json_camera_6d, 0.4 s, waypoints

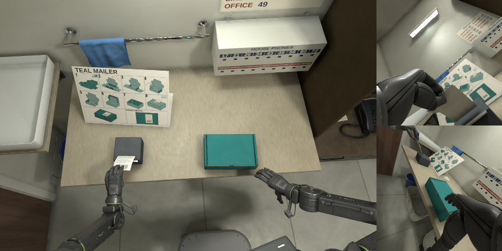R 324 258 1121, -13 39 91, -65 -73 22, 81, tips 12 -31 89, 18 110 89, 3 111 91, -11 112 87, -26 105 69. L -272 175 1114, -1 -57 82, 1 82 57, 0, tips 13 -33 104, 18 -43 105, 3 -44 105, -10 -41 102, -23 -40 91. Base. Camera 2052, -1 -39 -92
{"right": {"position": [0.324, 0.258, 1.121], "rotation": [-0.751, 0.564, -0.344, -0.648, -0.729, 0.219], "gripper": 0.081, "thumb": [0.012, -0.031, 0.089], "index": [0.018, 0.110, 0.089], "middle": [0.003, 0.111, 0.091], "ring": [-0.011, 0.112, 0.087], "little": [-0.026, 0.105, 0.069]}, "left": {"position": [-0.272, 0.175, 1.114], "rotation": [1.000, -0.014, -0.001, 0.012, 0.820, 0.572], "gripper": 0.000, "thumb": [0.013, -0.033, 0.104], "index": [0.018, -0.043, 0.105], "middle": [0.003, -0.044, 0.105], "ring": [-0.010, -0.041, 0.102], "little": [-0.023, -0.040, 0.091]}, "base": [0.000, 0.000, 0.000]}

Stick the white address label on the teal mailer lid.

{"right": {"position": [0.331, 0.137, 1.158], "rotation": [-0.584, 0.744, -0.324, -0.780, -0.404, 0.478], "gripper": 0.081, "thumb": [0.013, -0.032, 0.088], "index": [0.018, 0.111, 0.090], "middle": [0.003, 0.111, 0.090], "ring": [-0.010, 0.112, 0.087], "little": [-0.026, 0.105, 0.070]}, "left": {"position": [-0.131, 0.152, 1.123], "rotation": [1.000, -0.010, -0.006, 0.012, 0.808, 0.589], "gripper": 0.000, "thumb": [0.013, -0.037, 0.102], "index": [0.017, -0.041, 0.104], "middle": [0.004, -0.042, 0.104], "ring": [-0.010, -0.041, 0.102], "little": [-0.023, -0.040, 0.091]}, "base": [0.000, 0.000, 0.000]}
